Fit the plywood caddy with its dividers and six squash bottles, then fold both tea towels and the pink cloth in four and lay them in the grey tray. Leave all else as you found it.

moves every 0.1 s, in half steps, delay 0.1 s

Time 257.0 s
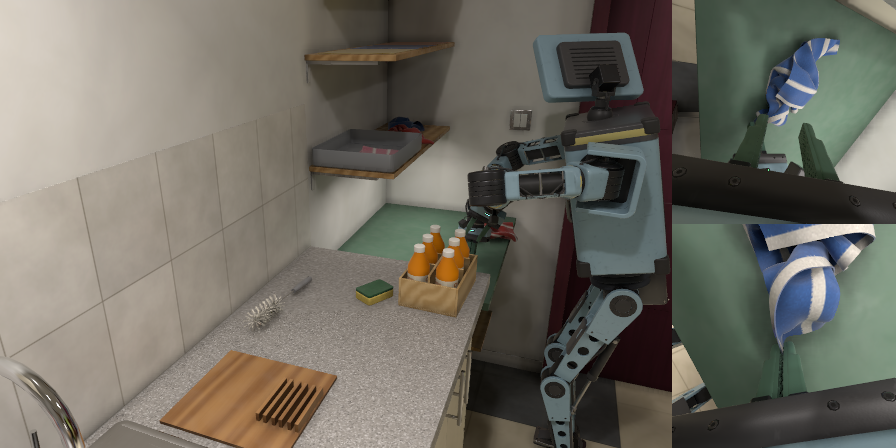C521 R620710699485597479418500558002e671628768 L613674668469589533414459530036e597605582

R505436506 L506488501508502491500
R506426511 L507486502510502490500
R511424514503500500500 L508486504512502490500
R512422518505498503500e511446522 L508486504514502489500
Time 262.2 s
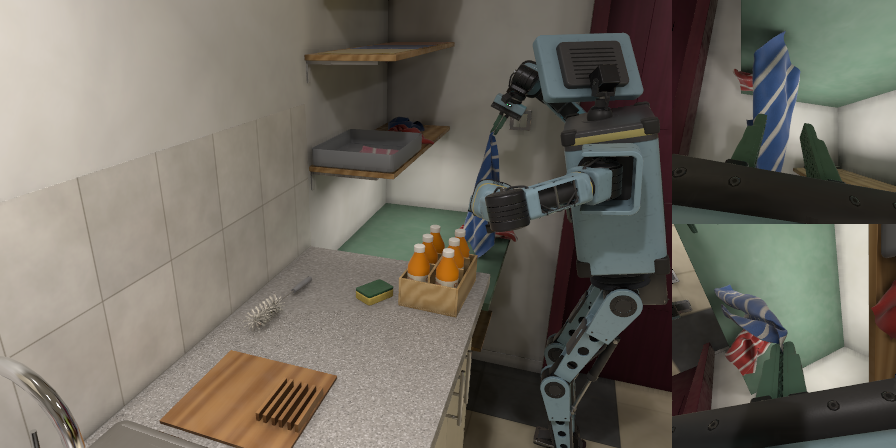C521 R641599729461591517418458538002e703566782 L625659681514556582404488524039e605612562

hold
hold
hold
hold
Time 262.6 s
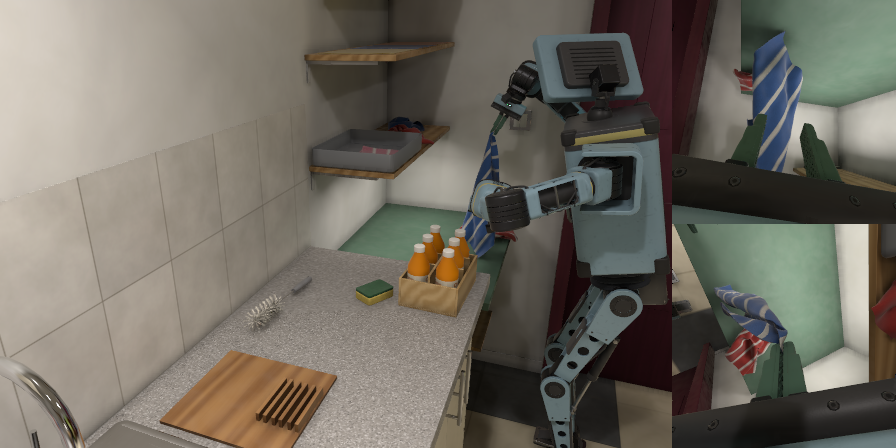C521 R641599729461591517418458538002e703566782 L625659681513556582404488524039e605612562

hold
hold
hold
hold
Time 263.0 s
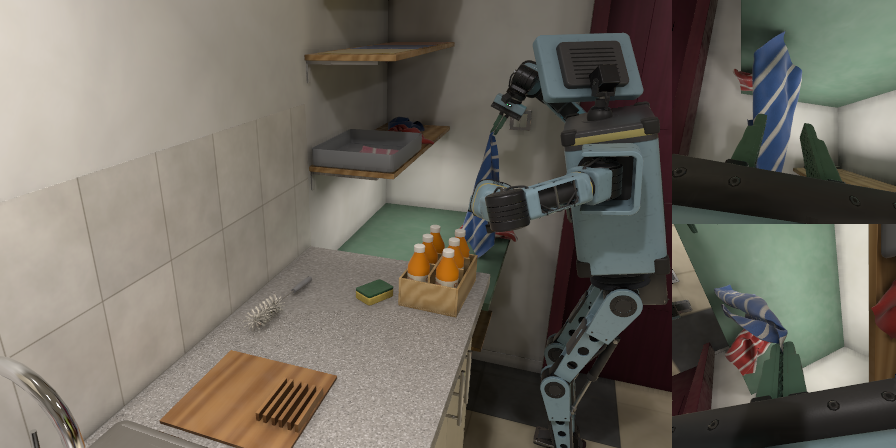C521 R641599729461591517418458538002e703566782 L625659681513556582404488524039e605612562

hold
hold
hold
hold
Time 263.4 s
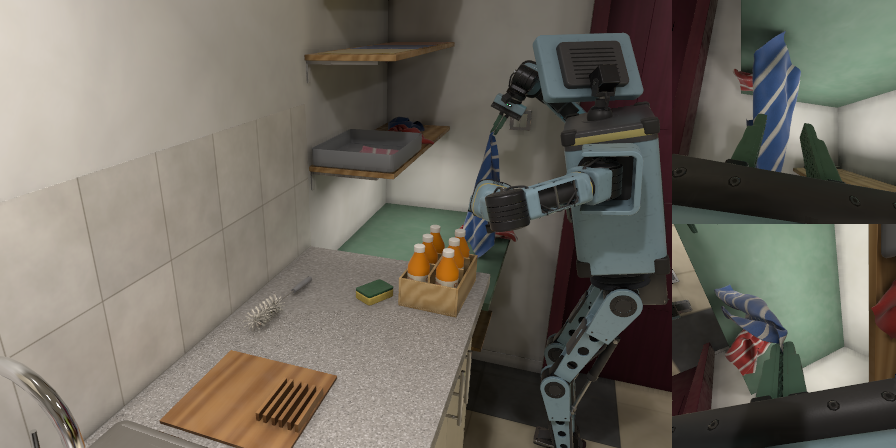C521 R641599729461591517418458538002e703566782 L625659681514556582404488524039e605612562

hold
hold
hold
hold
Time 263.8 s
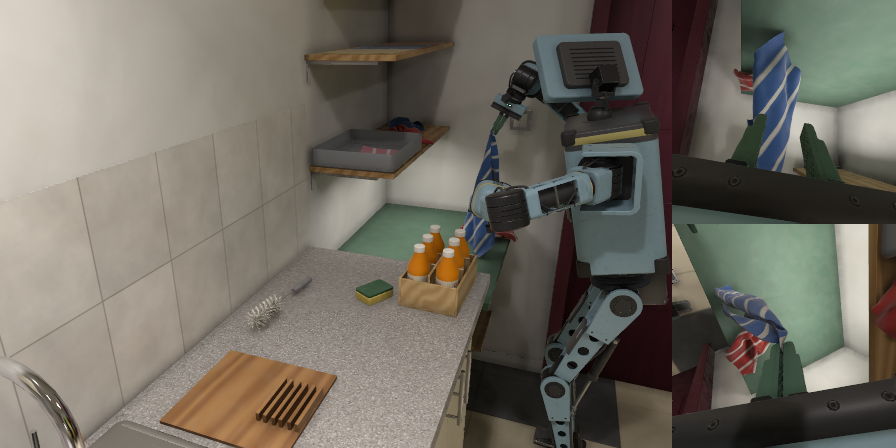C521 R641599729461591517418458538002e703566782 L625659681514556582404488524039e605612562

hold
hold
hold
R502496499503494497500
R504490499505486496500
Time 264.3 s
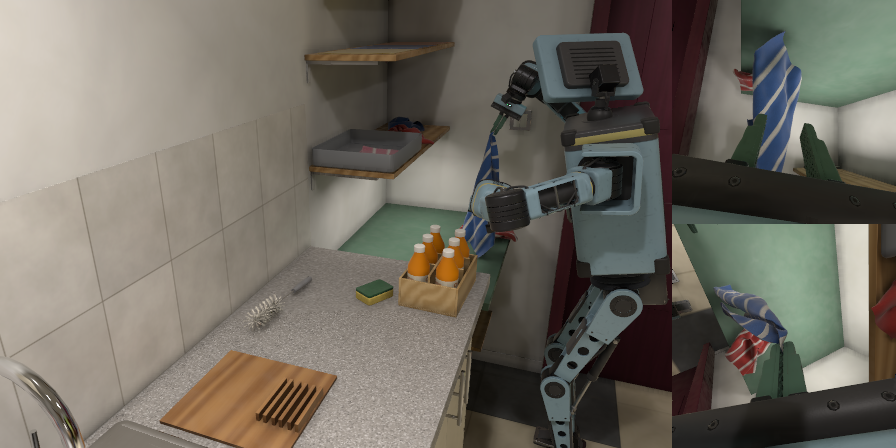C521 R641599729461591517417458537002e703566782 L625659681514556582404488524039e605612562

R507484496509480495500
R512480496511474494500
R512476493509470492500
R513474494511468491500
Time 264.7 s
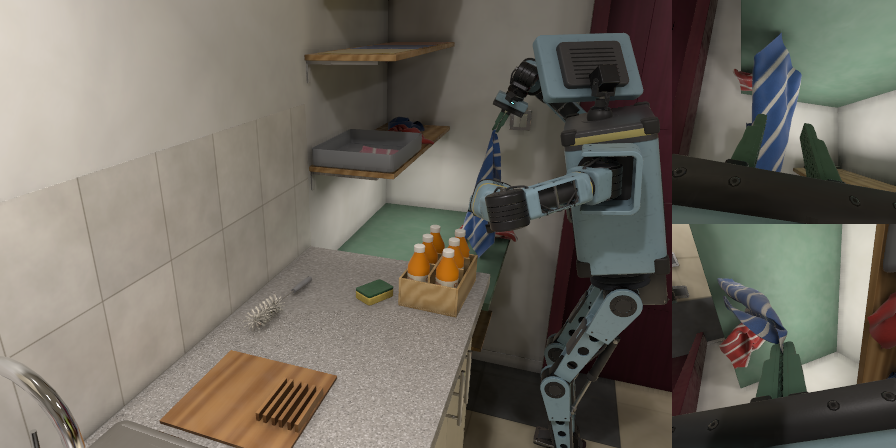C521 R643595728462591517411460520002e703565781 L625659681514556582404488524039e605612562

R513476494512468493500
R515476493512468493500
R515476493511468491500
R513476494511468491500e502488493
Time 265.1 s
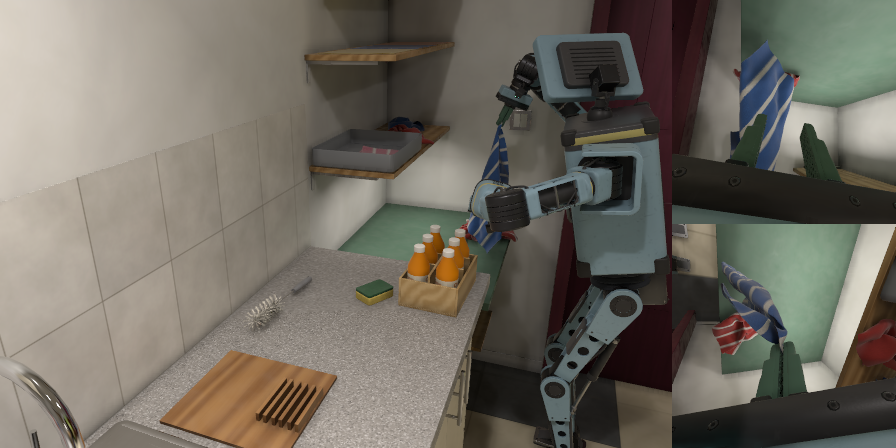C521 R646590726464592516407465495002e703563780 L625659681514556582404488524039e605612562

R511480494512466493500e504486492
R511486494512466493500e508486494
R508492494511468491500e509486495
R508494494509468492500e507490496
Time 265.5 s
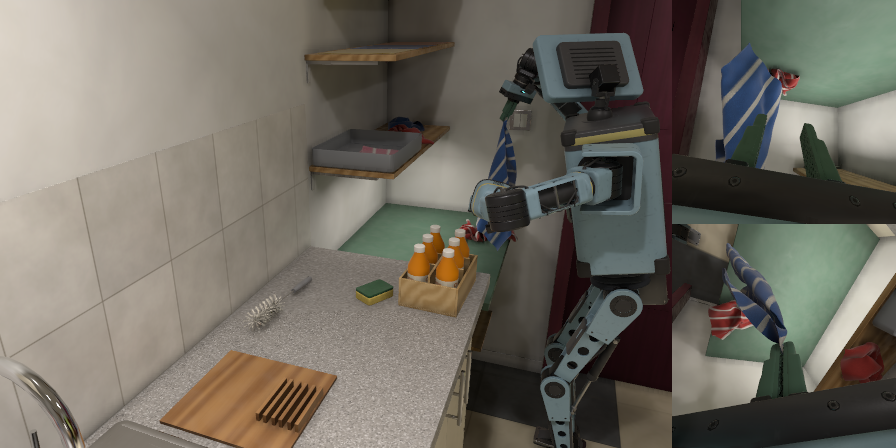C521 R648586725466593515409472469002e704560779 L625659681514556582404488524039e605612562

R508496494511466494500
R508498494511466494500
R508496494511466494500
R508496494511468494500
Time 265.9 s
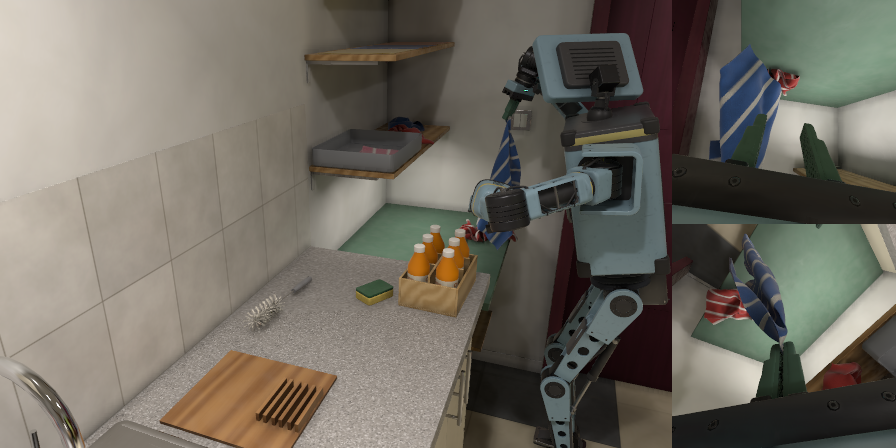C521 R650585724467593514419480445002e703561779 L625659681514556582404488524039e605612562

R508496494509468492500e506492498
R506496492509466492500e515484496
R508494494511466494500e509488495
R508496494511466494500
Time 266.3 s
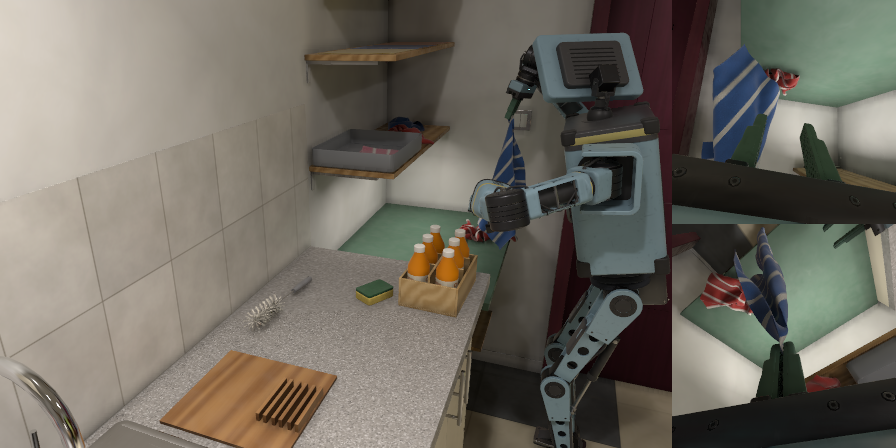C521 R652584722469594513435488425002e705558778 L625659681513556582404488524039e605612562

R508496494511468494500
R508496494509468492500
R508496494509466492500
R508496494511466494500e506490495
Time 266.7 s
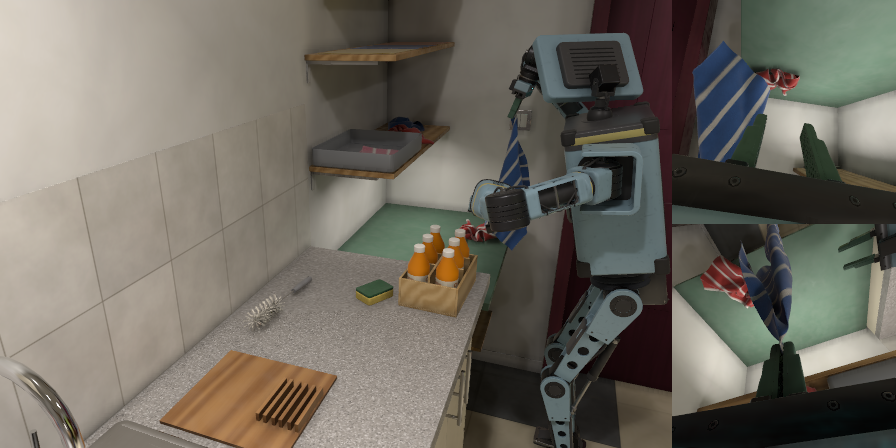C521 R653583721471595512455497411002e703559777 L625659681514556582404488524039e605612562

R508496494511466494500e515482493
R508496494511468494500e507490496
R508498494511468494500e495498497
R505500493509466495500e492504499
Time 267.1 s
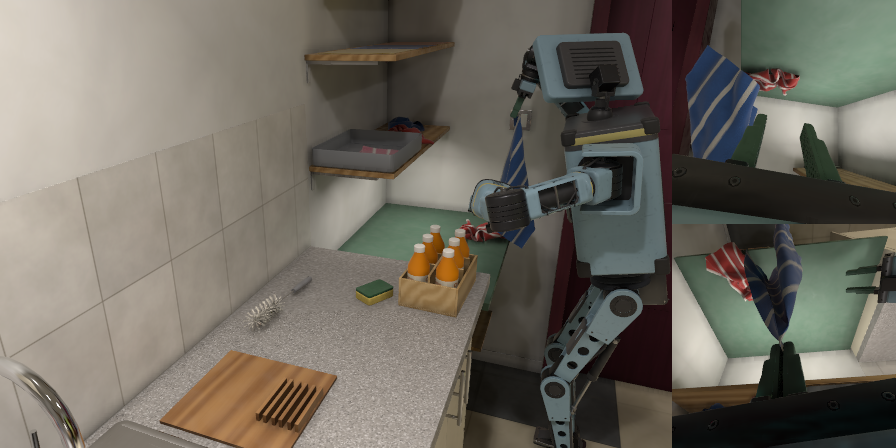C521 R655583720472595513478506403002e704557776 L625659681514556582404488524039e605612562

R505500493509466495500e494502499
R505502493511466494500e500496497
R505498493510466497500e508488494
R505500493510466497500e506494498
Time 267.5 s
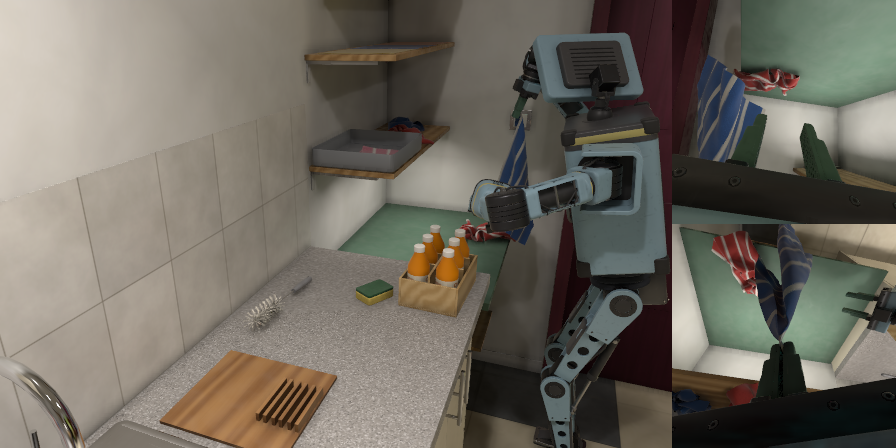C521 R656583718472595513504514401002e704556776 L625659681514556582404488524039e605612562

R506498495510466497500
R505502493509466495500
R505498493509466495500
R505500493511468494500
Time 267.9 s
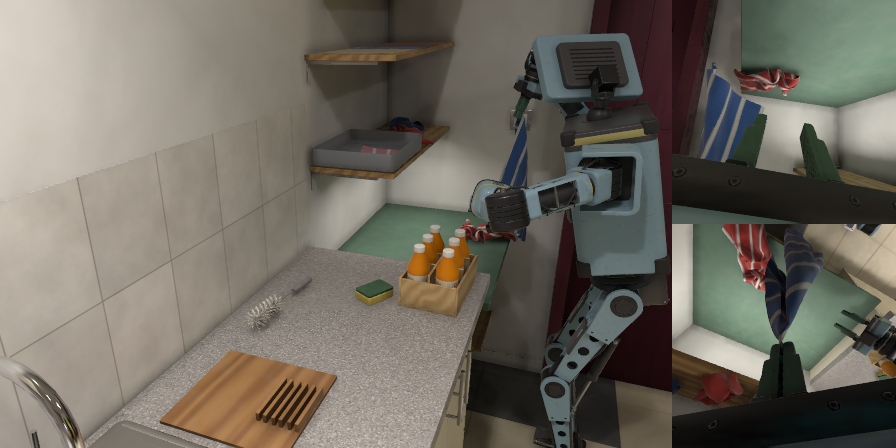C521 R657583717472595512530521407002e702557775 L625659681513556582404488524039e605613562

R505500493509472495500
R503500495507476496500e497500500
R503500497506482498500 L500500500
R502500499504488499500
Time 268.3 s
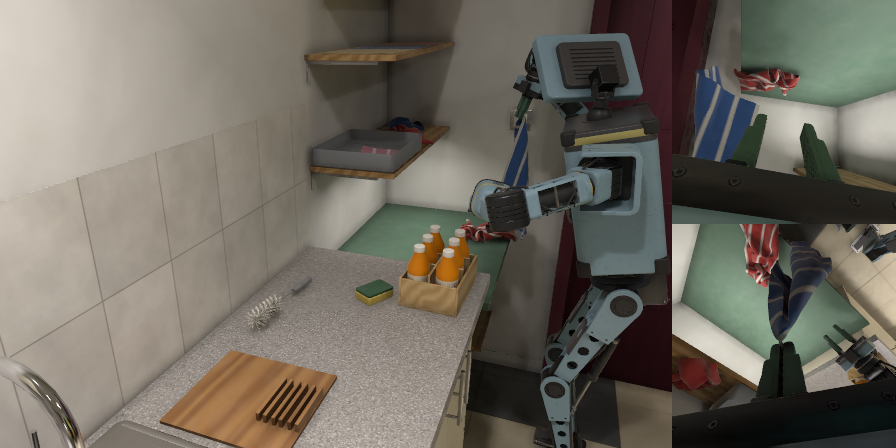C521 R658583716472595513548525416002e701557775 L625659681513556582404488524039e605612562

R502500499502494499500
R500500500
R500500500
hold
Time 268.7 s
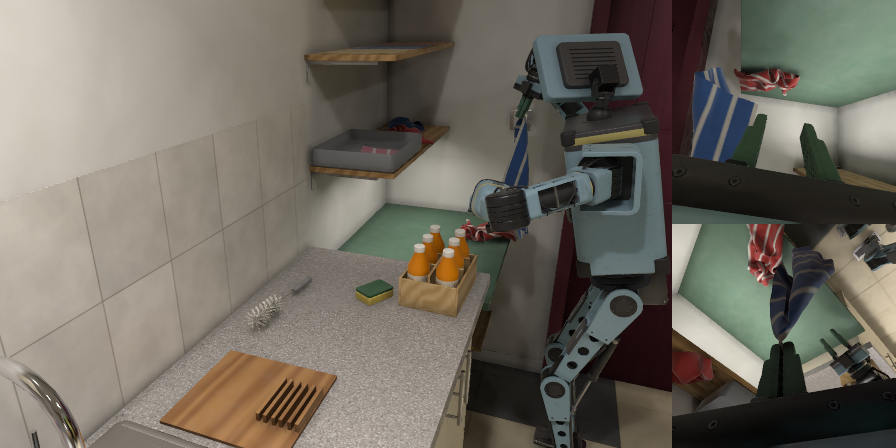C521 R658583715472595513552526418002e701557775 L625659681514556582404488524039e605612562

hold
hold
hold
hold
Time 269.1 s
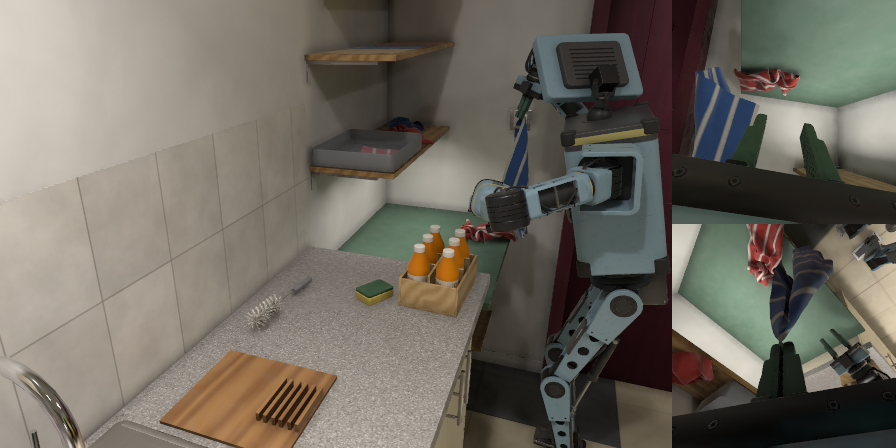C521 R658583715472595513552526418002e701557775 L625659681514556582404488524039e605612562

hold
hold
hold
hold
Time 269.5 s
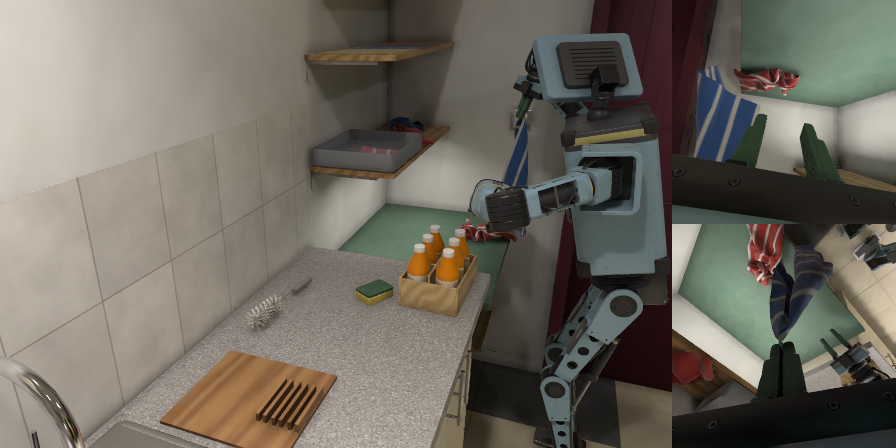C521 R658583715472595513551526418002e701557775 L625659681514556582404488524039e605612562

hold
hold
hold
hold
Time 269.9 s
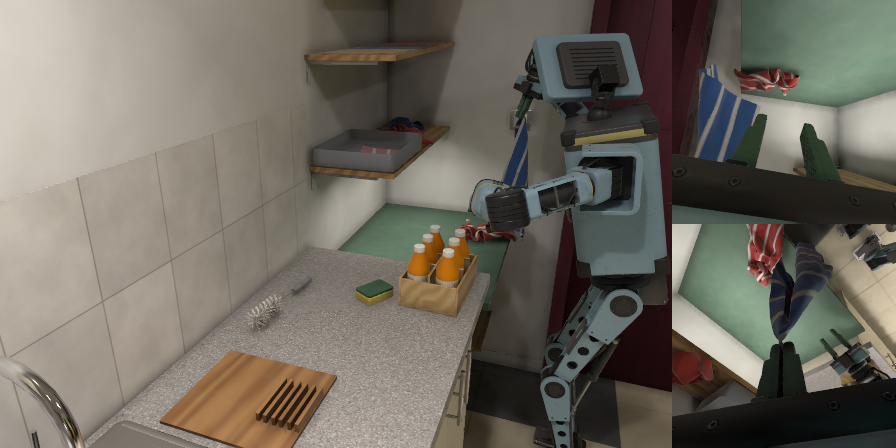C521 R658583715472595513551526418002e701557775 L625659681513556582404488524039e605612562

hold
hold
hold
hold
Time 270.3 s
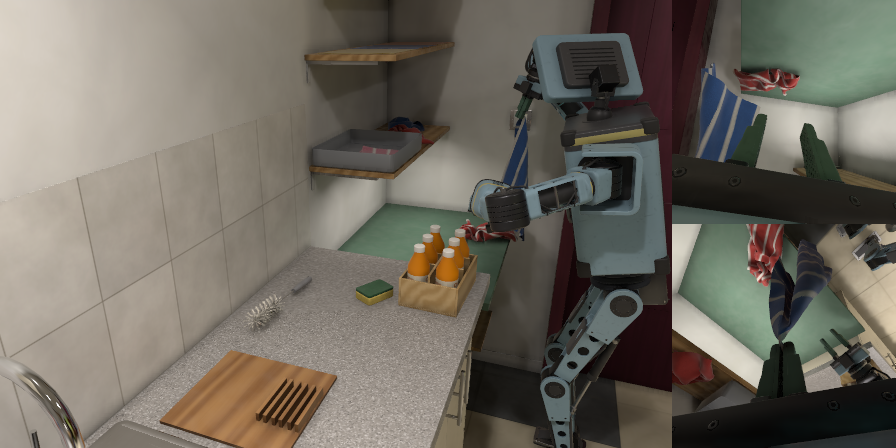C521 R658583715472595513551526418002e701557775 L625659681513556582404488524039e605612562

hold
hold
hold
R500502500 L498496507497506500500
R499504498499498498500 L495492517494510502500
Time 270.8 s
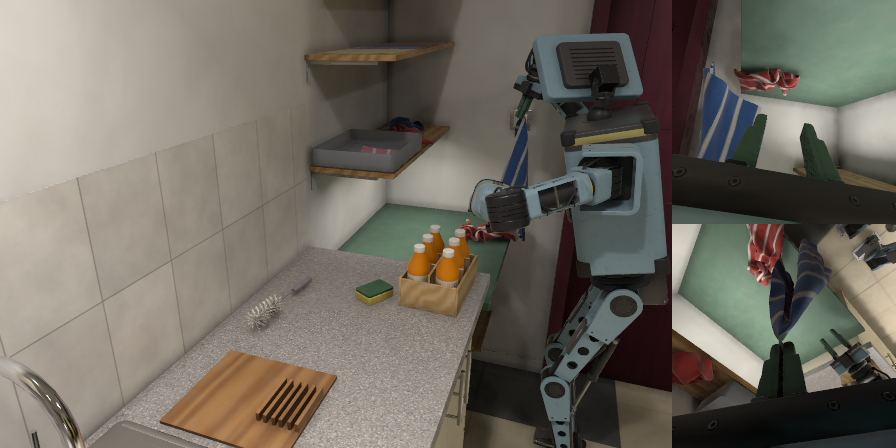C521 R658583715472595513551526418002e701557775 L625659681514557581404488525039e604611562

R496508498 L493488526490516503500
R496510498 L491488530485520504500e477450555
R497510497500500497500 L489484534484522505500e478454562
R499510496499500496500 L489482537484524505500e481468562
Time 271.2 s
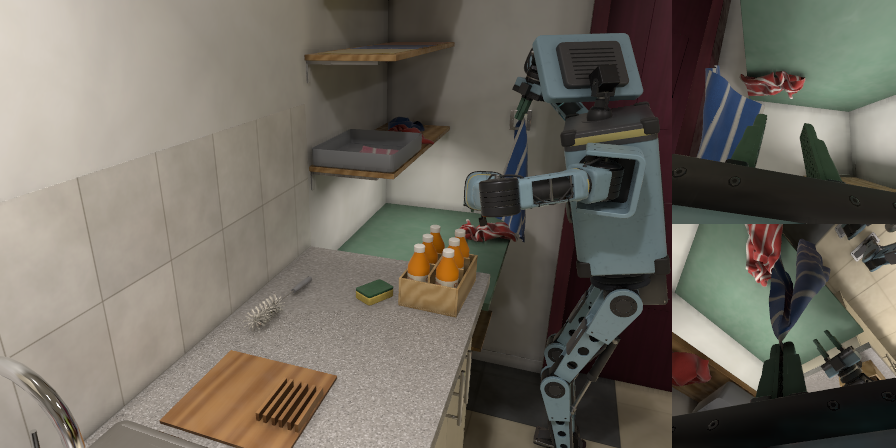C521 R658584715473595512552525419002e700558775 L623657687522564574408488538039e600602573

R496512495 L489482537484524505500
R496510495497498497500 L489478537484526505500
R497512497 L491482536483526504500
R497512497497500497500 L492486538483526504500
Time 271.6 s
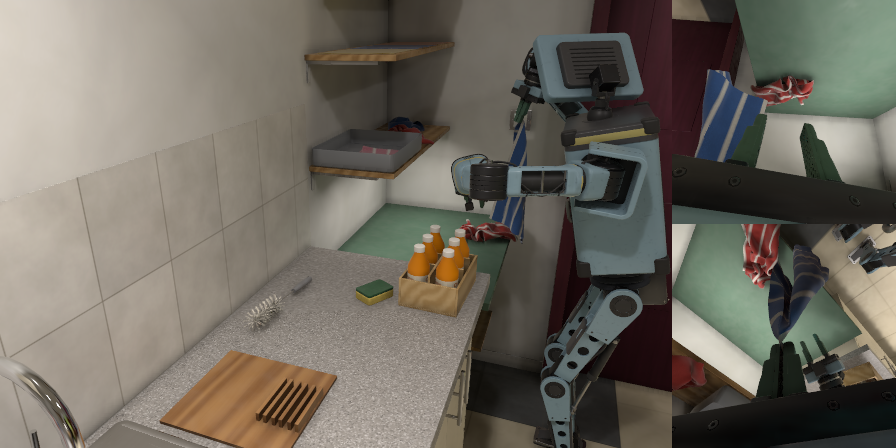C521 R657587714476596511554523419002e698559775 L621653695532573560418490556039e597599587

R497512497499500496500 L495494535487526503500
R497510497 L501506530491526502500
R496510495499498498500 L506518526496528498500
R496512495497498497500 L510524525496530495500
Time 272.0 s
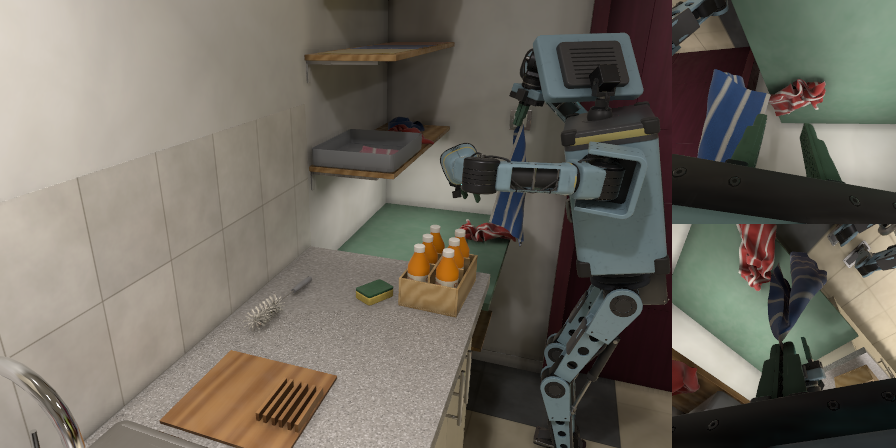C521 R656589713478597510554521419002e697560775 L621653702541578546430495572039e596602601

R496512495 L510528525496530495500
R497510497499500496500 L511528527499530496500
R497510497 L512528524499530496500
R496512495497498497500 L511530522496530495500
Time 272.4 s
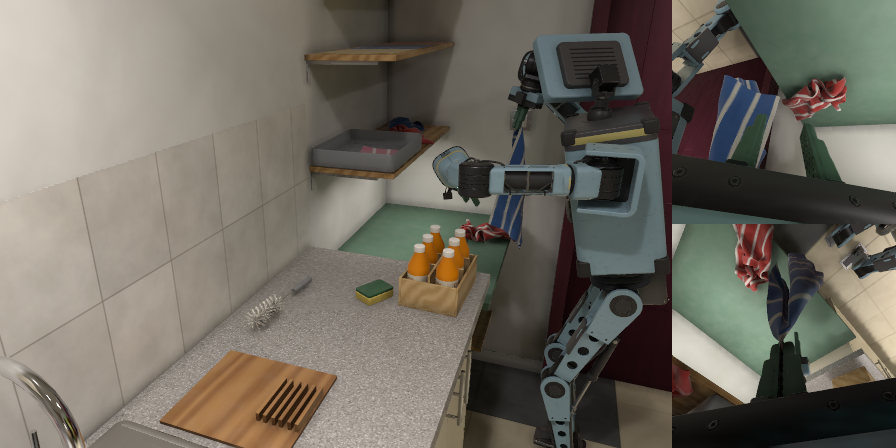C521 R656592713481598509555518419002e695561775 L623658708554577534448498586039e597609613

R496512495 L513530523498530494500
R496510498500500497500 L516534523502528493500
R497510497500500497500 L518538519504528492500
R496512495499498496500 L518540516501528492500
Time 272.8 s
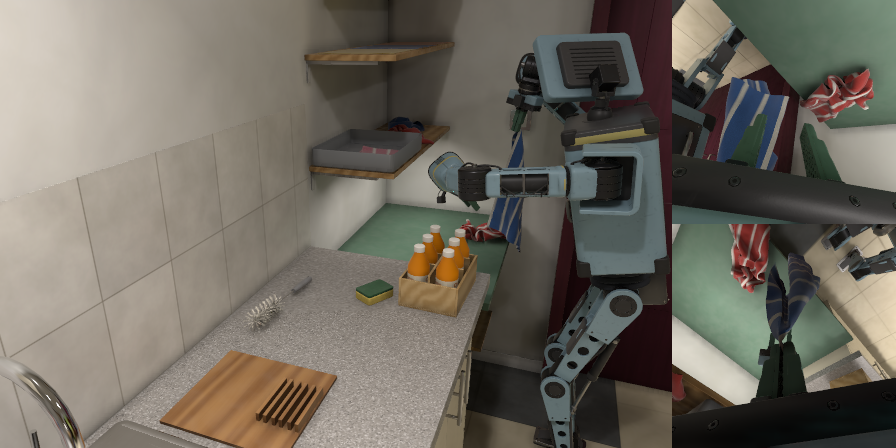C521 R655594712482598508556517419002e693562775 L626665712563574521468500595039e601616626

R497512497 L518540516501530492500
R496510498497500497500e497500500 L518538519501530492500
R497508497497500497500 L517534517501524492500
R497508497 L513528513502520493500
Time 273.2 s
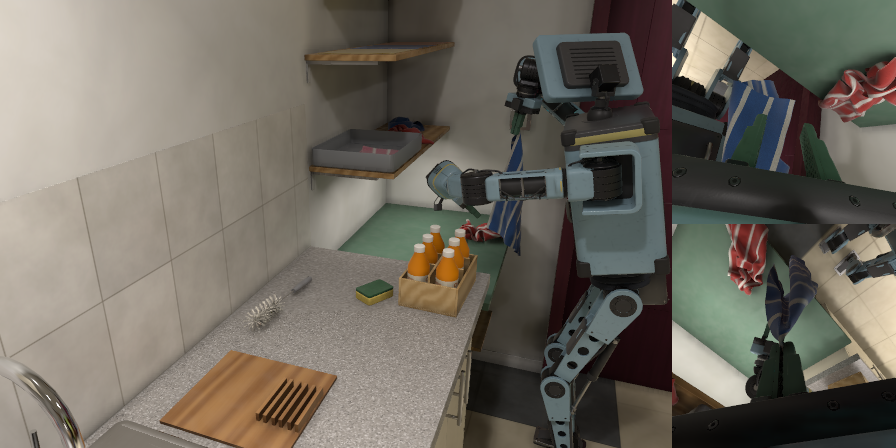C521 R654597711485599507557514419002e692563775 L630673716572569507490501599039e608623639

L509520508502516496500
R499504498 L507514505500510497500
R500502500499500498500
L501502502500502500500
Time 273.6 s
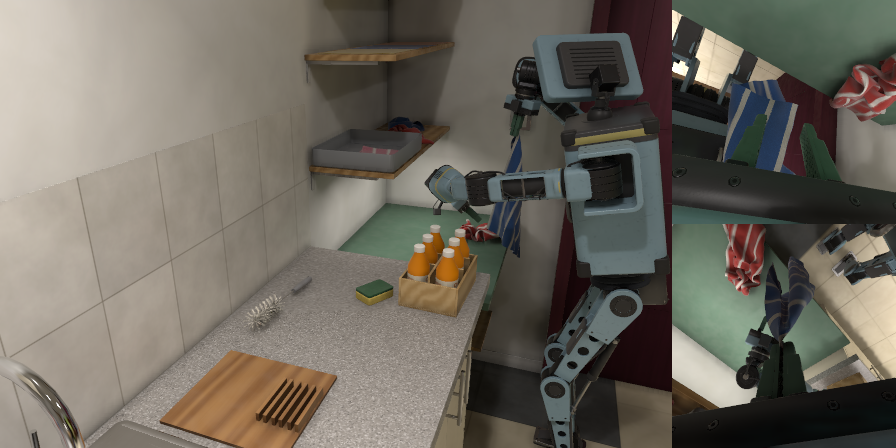C521 R654598711485599506557514419002e692564775 L632677718575567500500500600039e612625645

hold
L500500500
hold
hold
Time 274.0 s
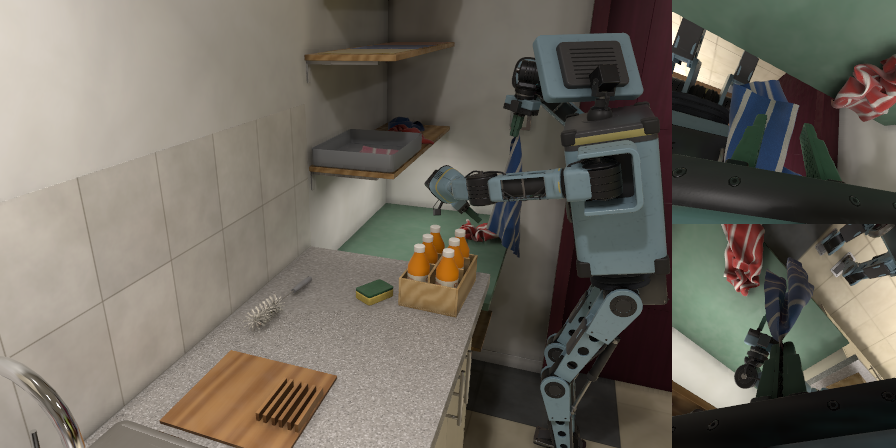C521 R654598711486599506557513419002e692564775 L632677718574567499501500600039e612625645

hold
hold
hold
hold
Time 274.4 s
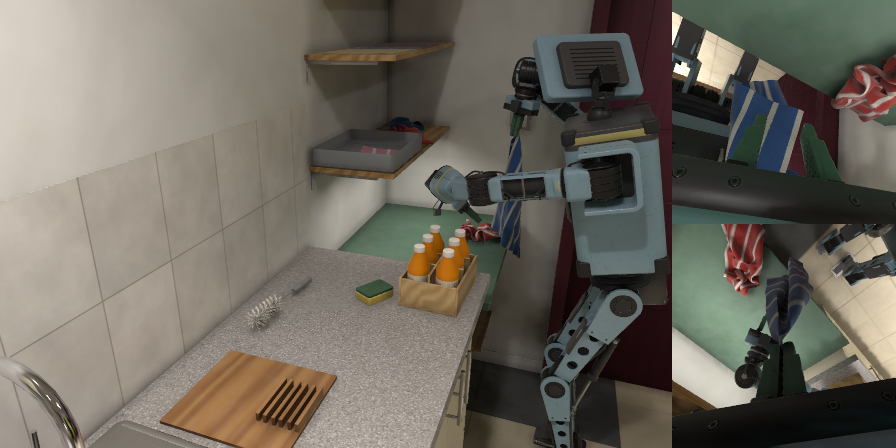C521 R654598711486599506557513419002e692564775 L632677718574567499501500600039e612625645

hold
hold
hold
hold
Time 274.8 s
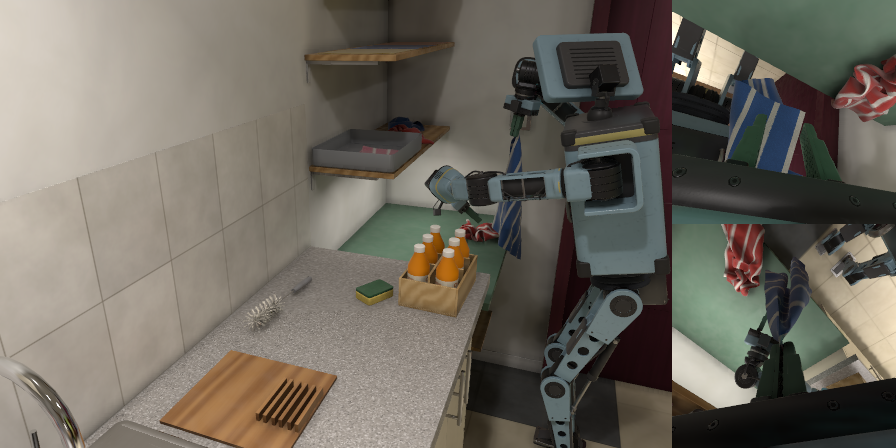C521 R654598711486599506557513419002e692564775 L632677718574567499501500600039e612625645

hold
hold
hold
hold
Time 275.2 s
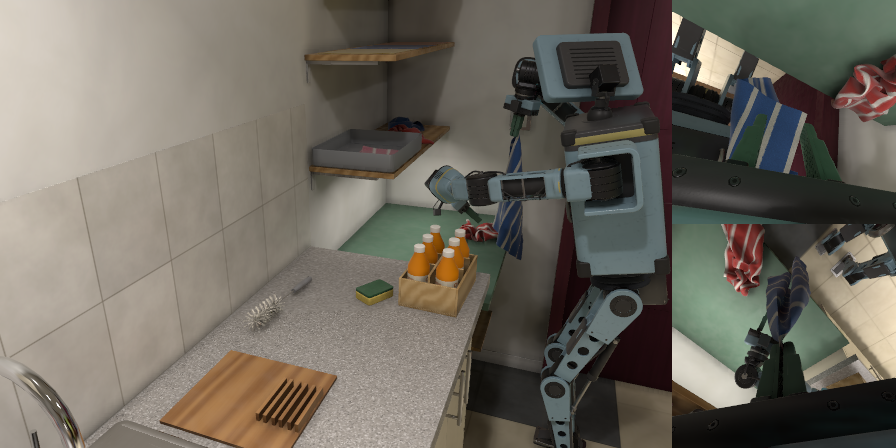C521 R654598711486599506557513419002e692564775 L632677718574567500501500600039e612625645

hold
hold
hold
hold
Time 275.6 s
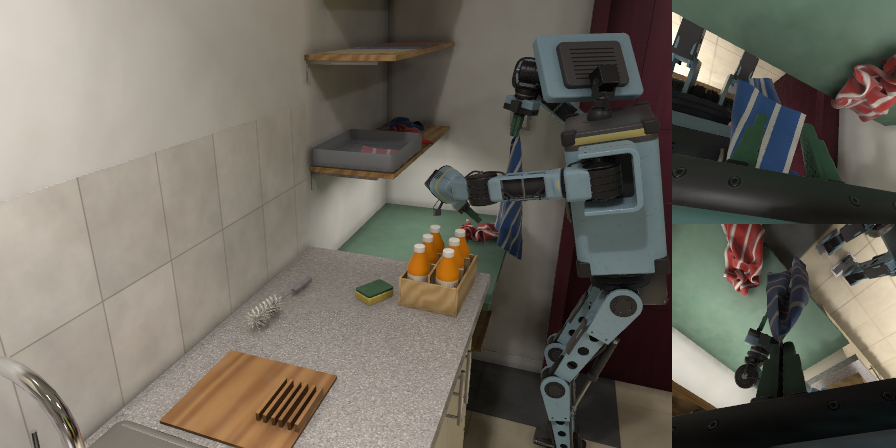C521 R654598711486599506557513419002e692564775 L632677718574567500501500600039e612625645

hold
hold
hold
hold
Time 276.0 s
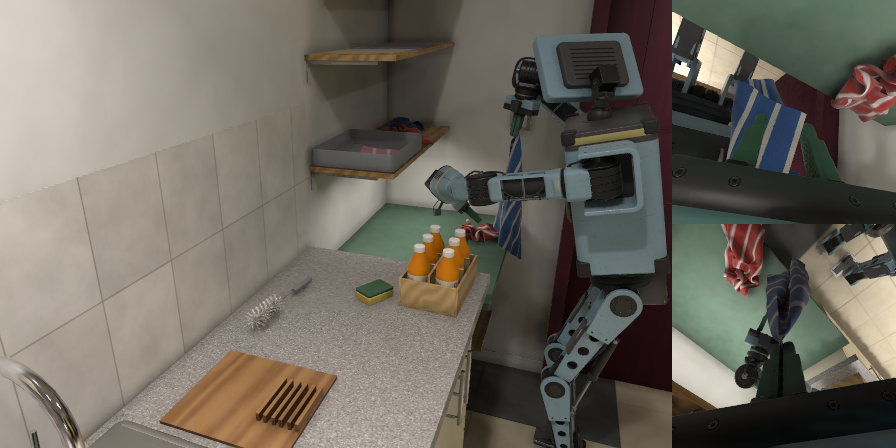C521 R654598711486599506557513419002e692564775 L632677718574567500501500600039e612625645

hold
hold
hold
hold
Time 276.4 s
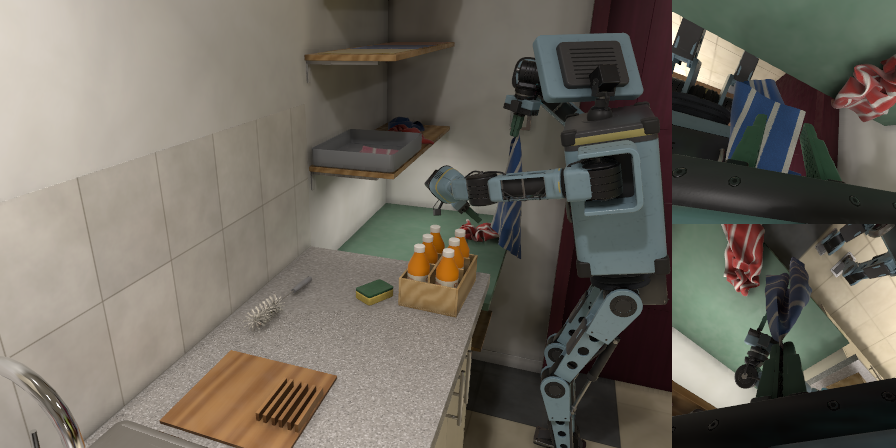C521 R654598711486599506557513419002e692564775 L632677718574567500501500600039e612625645

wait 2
R499500496497498503500 L496500495
R497500490494498505500 L495500491500498500500
R496500485491498508500 L491498486
R496500483486496509500 L490498482501498502500
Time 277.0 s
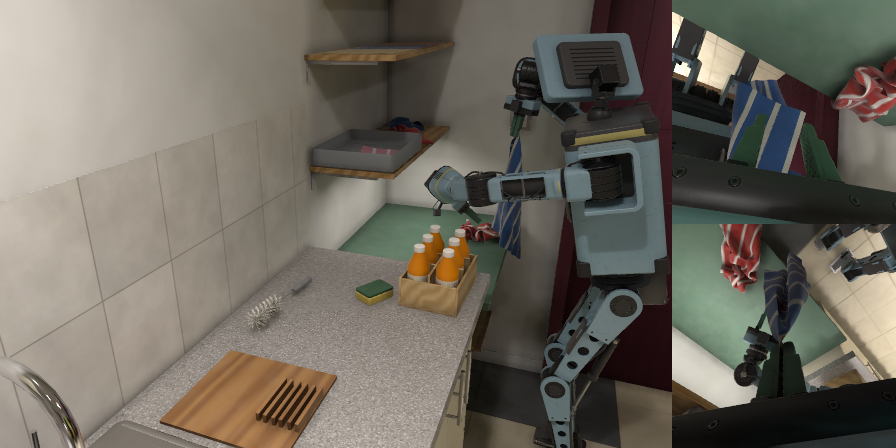C521 R653598709482598502558512419002e692565775 L631677716574567500500500600039e611625643

R495500481483496511500 L488498479500498503500
R495500481482496512500 L488498479498498501500e484490474
R495500478482496512500 L487498477498498501500e484490474
R495500478482496512500 L487498477501498502500e484494471
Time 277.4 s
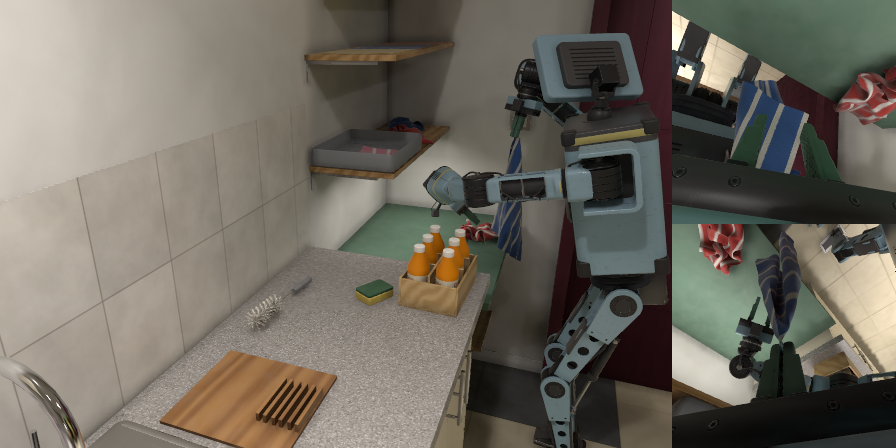C521 R652598705474596489559507420002e694568779 L628677711573568501498500600039e607623637

R495498478482496512500 L487498477501496502500
R494498479482496512500 L488498479
R495500481485496510500e510512512 L489500480498498501500
R496500485486496509500 L490500482
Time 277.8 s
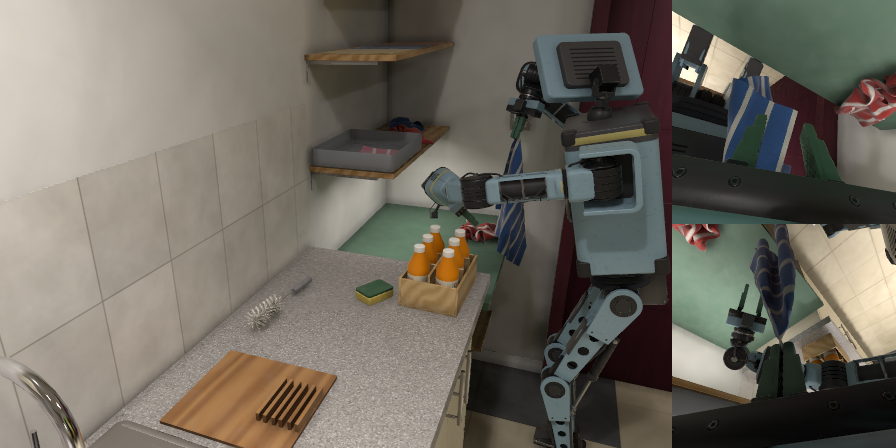C521 R651598700466591476561502421002e696571781 L626677707572569503496500600039e604623631

R497498490489498506500 L493498488
R499500493493498504500 L495500491500498500500
hold
hold
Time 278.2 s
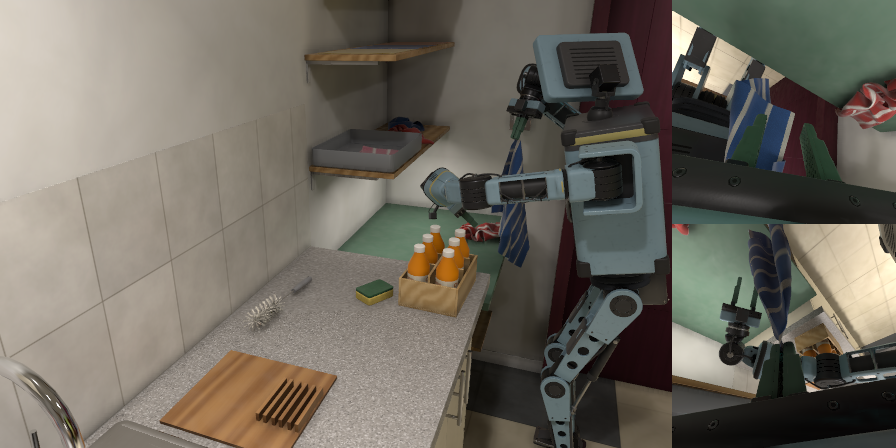C521 R651598698464588471563500422002e697573783 L624677705572569504495500600039e603622629

hold
R500500500
hold
hold
